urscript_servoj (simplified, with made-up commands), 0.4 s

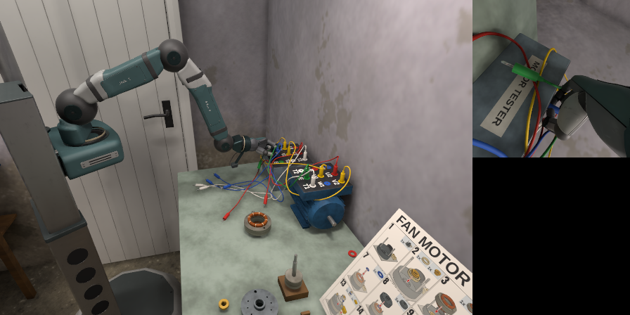R joints 27 61 101 -60 -78, 656 -334 120, 41 -87 -29, 91 42 3, 0, tips 16 37 105, 18 56 108, 6 45 63. Torso joints 754. Base. Camera -112 -968 657, 56 67 -49, 75 -66 -3
servoj([0.4660, 1.0703, 1.7597, -1.0472, -1.3677])
rq_move(255)
set_thumb([0.016, 0.037, 0.105])
set_index([0.018, 0.056, 0.108])
set_middle([0.006, 0.045, 0.063])
set_torso([0.754])
set_base([0.000, 0.000, 0.0000])

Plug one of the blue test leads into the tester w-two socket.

servoj([0.4666, 1.0865, 1.7455, -1.0343, -1.3758])
rq_move(209)
set_thumb([0.014, 0.021, 0.112])
set_index([0.016, 0.076, 0.113])
set_middle([0.006, 0.044, 0.071])
set_base([0.000, 0.000, 0.0004])
